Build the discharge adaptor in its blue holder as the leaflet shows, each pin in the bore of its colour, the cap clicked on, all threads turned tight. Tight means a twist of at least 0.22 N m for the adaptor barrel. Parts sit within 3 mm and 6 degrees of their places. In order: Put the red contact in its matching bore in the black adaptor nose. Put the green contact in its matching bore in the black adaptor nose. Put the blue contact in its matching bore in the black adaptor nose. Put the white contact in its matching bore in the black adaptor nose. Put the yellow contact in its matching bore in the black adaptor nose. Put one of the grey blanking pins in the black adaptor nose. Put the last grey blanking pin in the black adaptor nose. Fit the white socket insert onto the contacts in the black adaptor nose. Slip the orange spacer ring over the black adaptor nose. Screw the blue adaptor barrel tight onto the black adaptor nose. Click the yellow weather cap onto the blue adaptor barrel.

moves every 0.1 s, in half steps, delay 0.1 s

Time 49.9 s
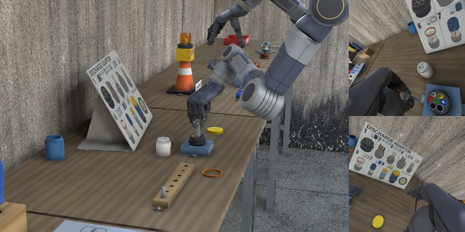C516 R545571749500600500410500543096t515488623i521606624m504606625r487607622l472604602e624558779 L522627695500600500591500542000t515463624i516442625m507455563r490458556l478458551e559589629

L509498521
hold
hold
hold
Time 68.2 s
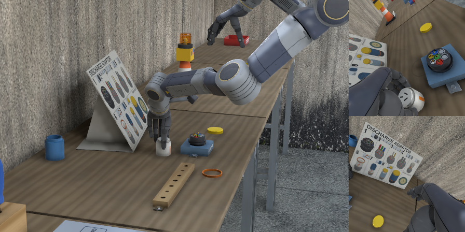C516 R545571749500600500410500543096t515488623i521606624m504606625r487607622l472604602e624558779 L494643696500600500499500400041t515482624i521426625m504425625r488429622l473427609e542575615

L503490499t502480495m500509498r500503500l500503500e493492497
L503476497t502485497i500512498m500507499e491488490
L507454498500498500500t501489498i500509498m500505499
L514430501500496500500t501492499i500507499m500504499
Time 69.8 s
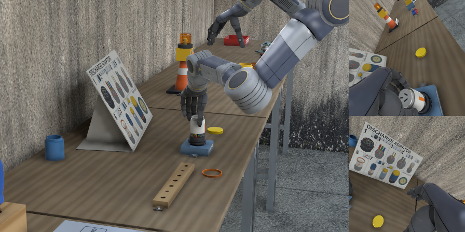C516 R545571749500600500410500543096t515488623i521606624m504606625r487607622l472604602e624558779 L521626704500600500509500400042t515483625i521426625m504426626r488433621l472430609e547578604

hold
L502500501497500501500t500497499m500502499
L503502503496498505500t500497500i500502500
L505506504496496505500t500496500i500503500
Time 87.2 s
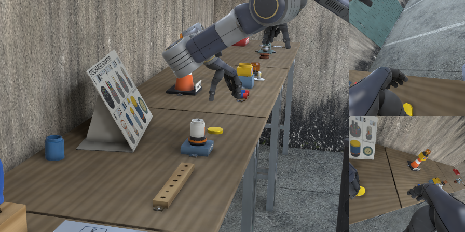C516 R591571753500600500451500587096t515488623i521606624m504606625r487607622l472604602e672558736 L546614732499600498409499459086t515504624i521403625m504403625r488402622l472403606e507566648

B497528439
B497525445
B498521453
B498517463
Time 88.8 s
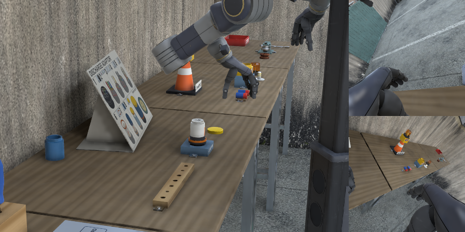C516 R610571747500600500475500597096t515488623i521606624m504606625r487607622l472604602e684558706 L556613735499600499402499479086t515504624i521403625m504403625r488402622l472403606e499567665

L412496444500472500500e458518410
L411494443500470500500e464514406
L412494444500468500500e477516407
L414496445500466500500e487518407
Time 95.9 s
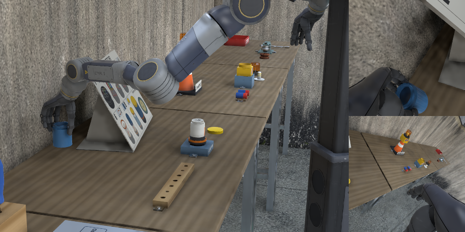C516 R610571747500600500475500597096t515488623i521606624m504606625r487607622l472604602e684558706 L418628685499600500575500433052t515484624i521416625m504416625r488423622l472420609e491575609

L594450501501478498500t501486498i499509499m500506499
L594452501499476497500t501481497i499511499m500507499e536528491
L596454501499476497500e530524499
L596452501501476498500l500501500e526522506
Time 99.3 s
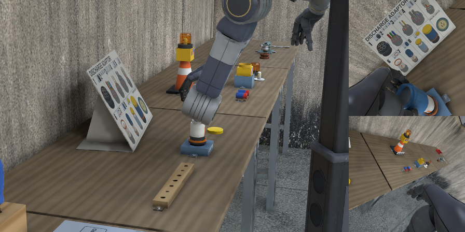C516 R610571747500600500475500597096t515488623i521606624m504606625r487607622l472604602e684558706 L521611704500600500596500473052t515484624i521417626m504417625r488423622l472421609e519595633

L501536498
L501542498
L501544498e514506482
L499540497
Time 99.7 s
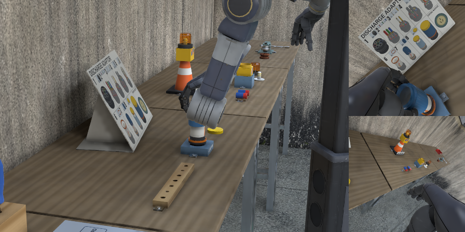C516 R610571747500600500475500597096t515488623i521606624m504606625r487607622l472604602e684558706 L522619704499600499596500473052t515484624i521417626m504417625r488423622l472421609e523597629

L500530496
L501520496
L499516497
L499512497
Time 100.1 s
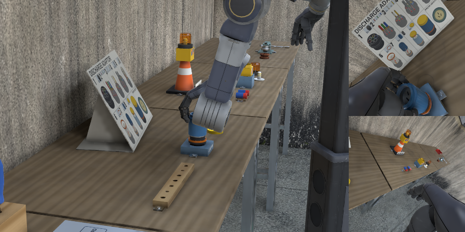C516 R610571747500600500475500597096t515488623i521606624m504606625r487607622l472604602e684558707 L522626704499600499596501473052t515484624i521417626m504417625r488423622l472421609e526598625

L501506498
L501502498
hold
hold
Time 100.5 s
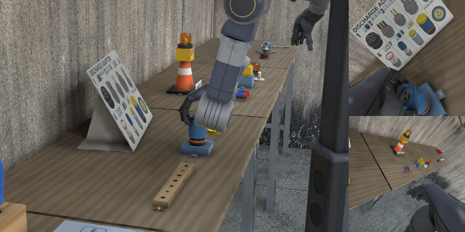C516 R610571747500600500475500597096t515488623i521606624m504606625r487607622l472604602e684558707 L522628704499600499596501473052t515484624i521417626m504417625r488423622l472421609e527599624

hold
hold
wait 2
L498502495501510498500
L498502495501520498500e513502473
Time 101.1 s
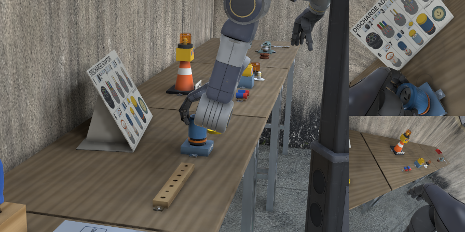C516 R610571747500600500475500597096t515488623i521606624m504606625r487607622l472604602e684558707 L522628704499600499596501473052t516484624i521417625m504417625r488423622l472421609e527599624

L499500497501532498500t500483497i499510499e484496470
L498500499502546501500e436480466
L497500497502568501500
L498502495498588499500
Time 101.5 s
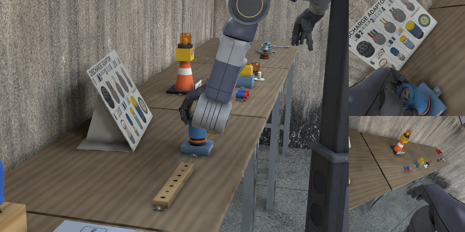C516 R610571747500600500475500597096t515488623i521606624m504606625r487607622l472604602e684558706 L522628705499600500587501450052t516484624i521417625m504417625r488423622l472421609e523597618

L498502493498598499500
L498502493500600500500
L498502493501600498500t499483498m501506499
L498504495499598497500
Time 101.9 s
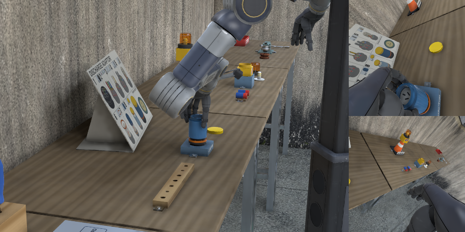C516 R610571747500600500475500597096t515488623i521606624m504606625r487607622l472604602e684558706 L521628704499600500533500406052t516484624i521417625m504417625r488423622l472421609e496580607

L497502497500582500500
L496502499500568500500e432378559
L498502499498560499500t499485498m501508499
L496502499500552500500e470412565
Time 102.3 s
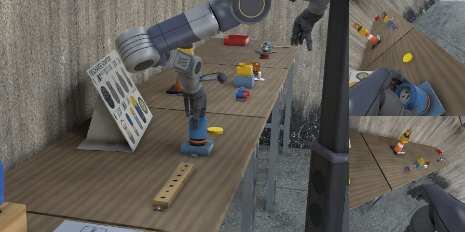C516 R610571747500600500475500597096t515488623i521606624m504606625r487607622l472604602e684558706 L521628703500600500470500405052t515483624i521416625m504416625r488423622l472421609e476552614

L496502500500546500500e492472531
L496502500500550500500e507528505
L496502500500558500500
L498502499500564500500
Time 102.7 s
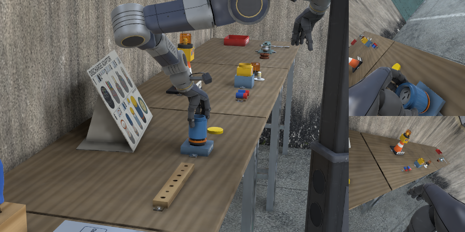C516 R610571747500600500475500597096t515488623i521606624m504606625r487607622l472604602e684558707 L521628703500600500437500423052t515483625i521416625m504416625r488423622l472421609e473543621

L497504501500580500500t499486498
L499504502500594500500
L499502502499600502500t499487498e514508596
L499502502499602502500t500487498i499510500m501507499
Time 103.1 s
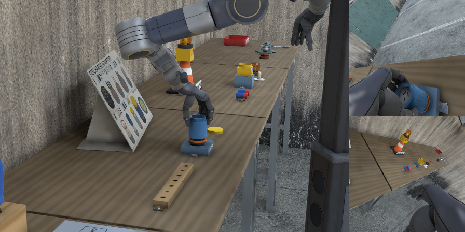C516 R610571747500600500475500597096t515488623i521606624m504606625r487607622l472604602e684558707 L520628703500600500404500471052t515483625i521416625m504416625r488423622l472421609e475551629

L499502504500602500500e527490612
L499502502500602500500
L501502503499602502500t501485497i499511499e541486602
L501502503499598502500t501484497i499512499m501508498
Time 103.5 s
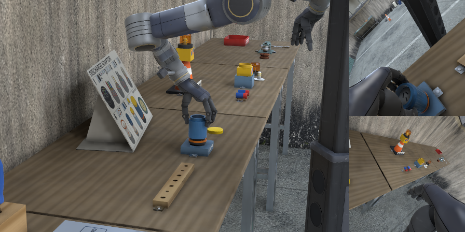C516 R610571747500600500475500597096t515488623i521606624m504606625r487607622l472604602e684558707 L520628704501600500411501545052t514483625i521416626m504416625r488423622l472421609e480549651

L502502501499582502500t501483497e539488569
L502502501500562500500m501508499
L502502501500536500500t502483497
L501502498
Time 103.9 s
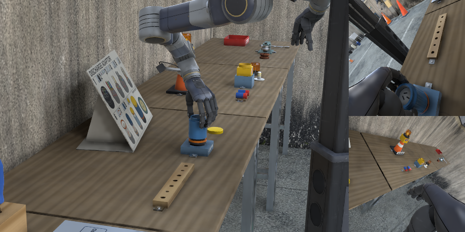C516 R610571747500600500475500597096t515488623i521606624m504606625r487607622l472604602e684558706 L520628704501600500453501588052t514484624i521417625m504417624r488423622l472421609e487546665

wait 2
Lt501487498i500508499m501505499
Lt500496500i500503500m500502500
Lt500501500i500499500m500499500r500499500l500499500
Lt500502500i500498500m500498500r500497500l500497500
Lt500503500i500497500m500497500r500496500l500496500
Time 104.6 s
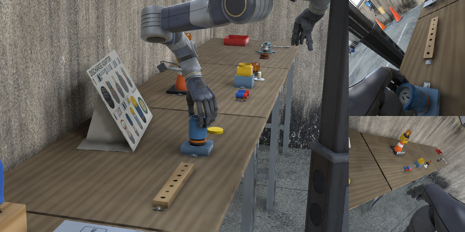C516 R610571747500600500475500597096t515488623i521606624m504606625r487607622l472604602e684558706 L520628704501600499457501590054t514485624i521416625m504416625r488423622l472421609e488546666

Lt500504500i500496500m500496500r500495500l500495500
Lt501508500m500494500r500491500l501493500
Lt501506500i500499500m500496500
Lm500501500
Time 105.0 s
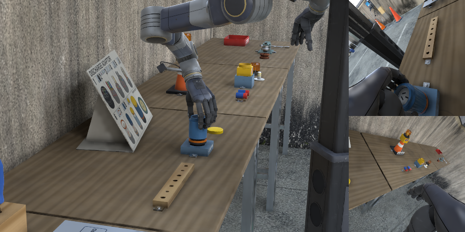C516 R610571747500600500475500597096t515488623i521606624m504606625r487607622l472604602e684558706 L520629704500600500458501591063t514490624i521412625m504411625r488416622l472415609e488546666

L503498499l500500501
L503498499502496501500
L501498498502478501500l500499500e492496493
L500500496500456500500
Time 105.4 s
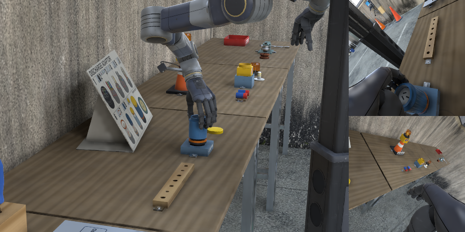C516 R610571747500600500475500597096t515488623i521606624m504606625r487607622l472604602e684558706 L520628705500600500457500590067t515494624i521412625m504412625r488412622l473411609e488546666

L498500495500430500500
L500500496500410500500e466518428
L500498494500402500500
L500498494501400498500e467516405
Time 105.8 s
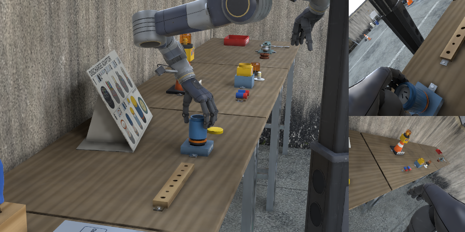C516 R610571747500600500475500597096t515488623i521606624m504606625r487607622l472604602e684558706 L520629704500600500418500558067t515494624i521412625m504412625r488412622l473411609e482548655

L502498494501400498500
L504498495500400500500e481508402
L503498497500400500500
L501498496502404501500e490488423
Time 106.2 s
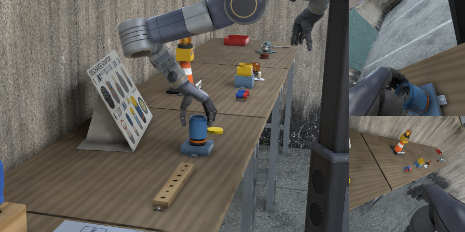C516 R610571747500600500475500597096t515488623i521606624m504606625r487607622l472604602e684558706 L520629704500600500401500484067t515494624i521412625m504412625r488412622l473410609e476551633

L503498497502418501500
L503498499500432500500
L503500499500438500500e495484479
L503500497501442498500e509520467
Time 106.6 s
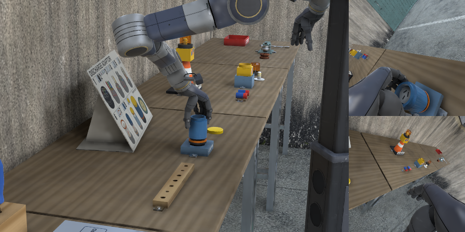C516 R610571746500600500475500597096t515488623i521606624m504606625r487607622l472604602e684558707 L520628703499600500430499429067t515494624i521412625m504412625r488412622l473410609e474547621

L507498498501442498500e523556453
L505498498500438500500
L503498499500434500500
L500500500499428502500
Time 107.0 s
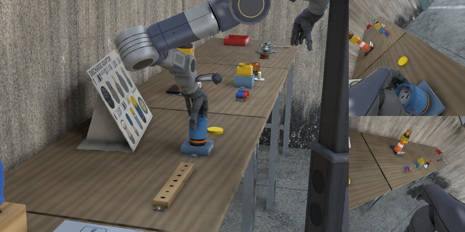C516 R610571747500600500475500597096t515488623i521606624m504606625r487607622l472604602e684558707 L521629703501600500469500405066t515494624i521412625m504412625r488412622l473410609e479557611

L499500502499414502500
L501498503501402503500
L501498503499400502500e605592533
L501498503499402502500e592572556
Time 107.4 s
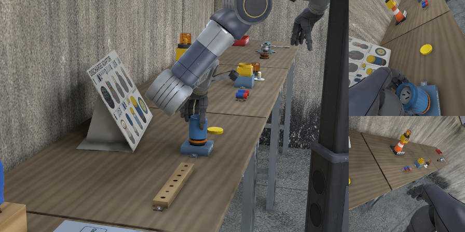C516 R610571747500600500475500597096t515488623i521606624m504606625r487607622l472604602e684558707 L521628704501600500532500405066t515494624i521412625m504412625r488412622l473410609e501584604

L499500502499408502500
L500500500499420502500
L503502497497442501500
L505504493497462501500e579518529
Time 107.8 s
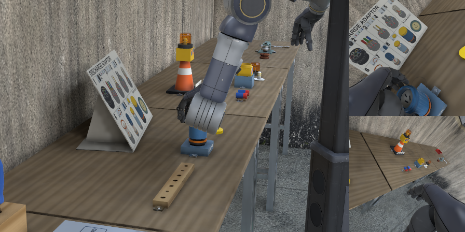C516 R610571747500600500475500597096t515488623i521606624m504606625r487607622l472604602e684558707 L521627705500600501585500448066t515494624i521412625m504412625r488412622l473410609e525598616

L503506493497472501500e523504524
L500504496500476500500
L498500499500486500500
hold
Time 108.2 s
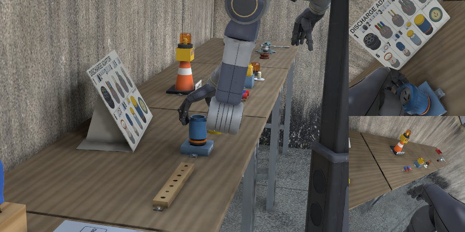C516 R610571747500600500475500597096t515488623i521606624m504606625r487607622l472604602e684558706 L522628704500600500596500471066t515494624i521412625m504412625r488412622l473410609e533600622

hold
hold
hold
hold
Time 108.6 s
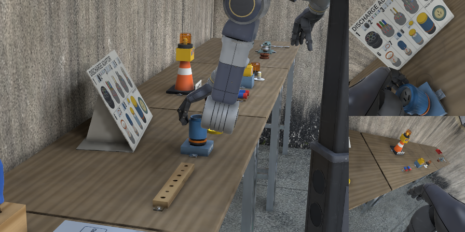C516 R610571747500600500475500597096t515488623i521606624m504606625r487607622l472604602e684558706 L521628704500600500596500473066t515494624i521412625m504412625r488412622l473410609e531599623

Lt500495500i500505500m500505500r500504500l500504500
L499500497
Lt500495500i500505500m500505500r500504500l500504500
Lt500496500i500505500m500505500r500505500l500504500
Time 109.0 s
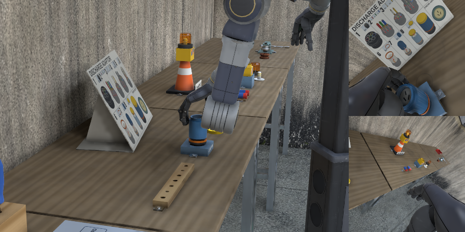C516 R610571747500600500475500597096t515488623i521606624m504606625r487607622l472604602e684558706 L521628704500600500596500473060t515490624i521416625m504416625r488415622l473414609e531599623

Lt500496500
Lt501485499i500508500r500506500l500504500
Lt502467493i499517498m501507499
Lt504458488i499522496m501510498
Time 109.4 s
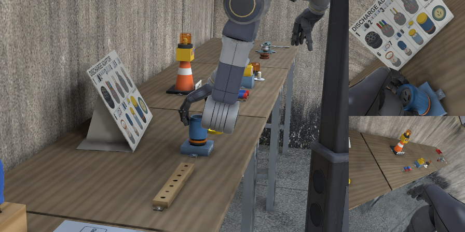C516 R610571747500600500475500597096t515488623i521606624m504606625r487607622l472604602e684558706 L521628704500600500596500473054t515487625i521419625m504419625r488420622l473419609e531599623

Lt503465490i499520496
L499500497t503469492i500520497m500512498r500503500l500504500
L499502497500504500500t502477495i500517498m500509499
L499502497500514500500t501484497i500513499m500507499
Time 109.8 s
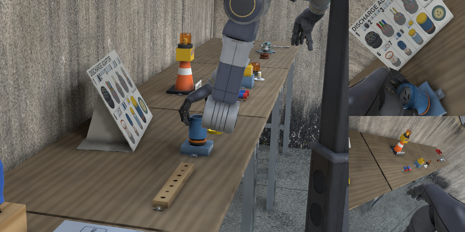C516 R610571747500600500475500597096t515488623i521606624m504606625r487607622l472604602e684558706 L522628704500600500596500472051t515484624i521418625m504418625r488424622l473422609e531599623

L500502496500520500500t500489498i499510499m501505499
L501500498500522500500t500492499i499508499m501504499e605508473
L500500500500530500500t499494500i500506500m500503500
L500498500500546500500t498492500i500508500m500504500e400486471
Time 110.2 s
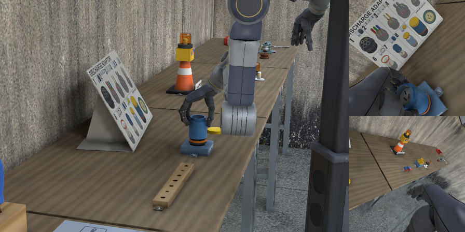C516 R610571747500600500475500597096t515488623i521606624m504606625r487607622l472604602e684558706 L522628704500600500591500459053t516486624i521418625m504419625r488425622l473424609e543601618

L497502492500554500500t500487499i500509500m500505500e409480458
L497502492501562498500t501483498i499510499e436476449
L498502493500576500500e453474445
L498502493500586500500t499485498e480480447
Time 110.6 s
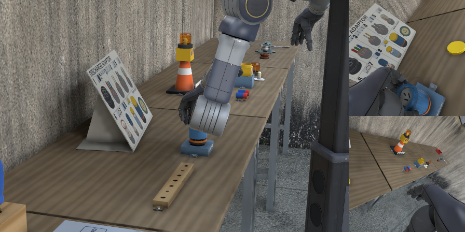C516 R610571747500600500475500597096t515488623i521606624m504606625r487607622l472604602e684558707 L521628704500600500564500423052t516487625i521419626m504420625r488425622l473424609e524597610

L498502495500592500500t499487498i500509499e485484462
L497502497500594500500t498489499i500509499e493492484
L495502496500596500500i500510499m501505499e534516518
L495502496500596500500
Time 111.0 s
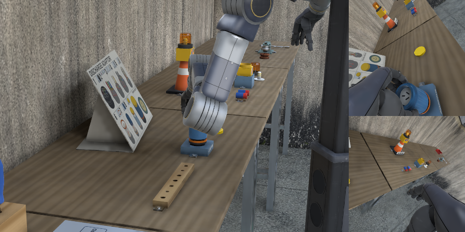C516 R610571747500600500475500597096t515488623i521606624m504606625r487607622l472604602e684558706 L521628704500600500500500400052t516486624i521418625m504419625r488425622l473424609e520593601

L495502496500586500500
L494502498500574500500e555532584
L494502498500572500500e642558636
L506506490497586497500e577530621
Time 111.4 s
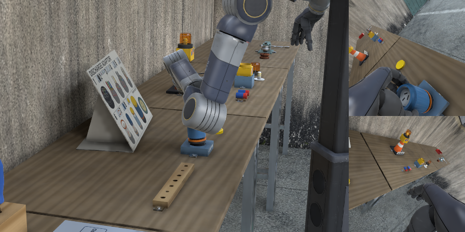C516 R610571747500600500475500597096t515488623i521606624m504606625r487607622l472604602e684558707 L519628705499600501446501416053t515486625i521419625m504419625r488425622l473424609e520595610

L512512481494614498500e489498603
L511512483495634496500
L500504496499630497500
L493502502500610500500
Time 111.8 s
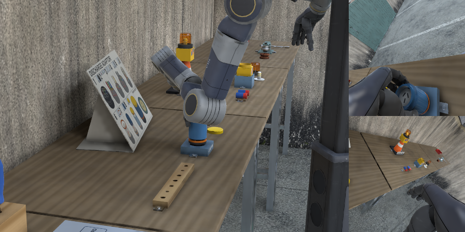C516 R611571747500600500475500597096t515488623i521606624m504606625r487607622l472604602e684558706 L521628704500600500403500476052t514486625i521419625m504419625r488425622l473424609e521596629

L495502502500602500500t501487498e419440569
L497502501499602502500e411422568
L497502501499602502500e417406573
L497502501499598502500e438402576
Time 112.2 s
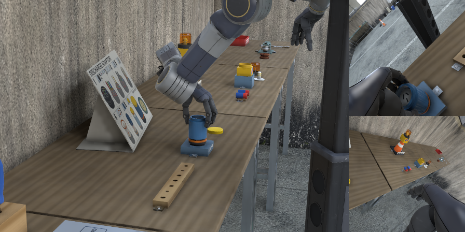C516 R610571747500600500475500597096t515488623i521606624m504606625r487607622l472604602e684558707 L521629704500600500415500553052t515486624i521418625m504419625r488425622l473424609e502583645

L496502500500582500500e461414566
L496502499500560500500e478432551
L496502499502532501500
L495502496501510503500
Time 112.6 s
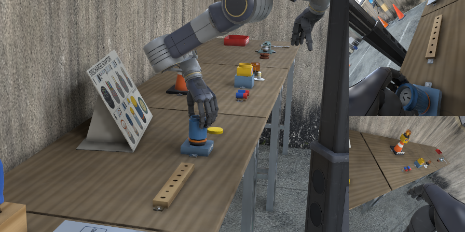C516 R610571747500600500475500597096t515488623i521606624m504606625r487607622l472604602e684558706 L521629705501600499456501590052t515486624i521418625m504419625r488425622l473424609e493565659

hold
hold
L498502499500500500500t501490499i500507499m500504499
Lt501497500i500502500m500501500
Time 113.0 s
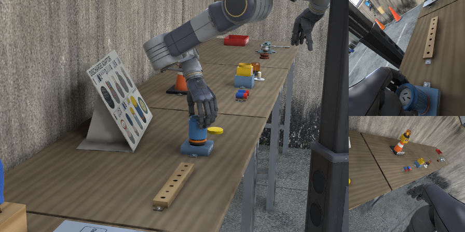C516 R610571747500600500475500597096t515488623i521606624m504606625r487607622l472604602e684558706 L520629704500600500458500591052t514486624i521418625m504419625r488425622l473424609e493564660

Lt500501500i500499500m500499500r500499500l500499500
Lt500502500i500498500m500498500r500497500l500497500
Lt500503500i500497500m500497500r500496500l500496500
Lt500505500i500496500m500496500r500495500l500495500
Lt500507500i500495500m500494500r500489500l500490500
Lt500505500i500497500m500495500
